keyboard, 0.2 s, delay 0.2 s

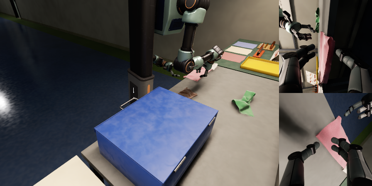R 487 570 1193, -18 89 42, -24 -45 86, 30, tips 0 -24 146, 12 23 147, -12 23 146. L 359 622 1329, 74 19 -64, -16 98 10, 55, tips 0 37 145, 12 -35 147, -12 -35 147. Base. Camera 1458, 0 54 84, 100 0 0

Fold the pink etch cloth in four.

R> d1 f4 q8 l3 L> d5 f4 s6
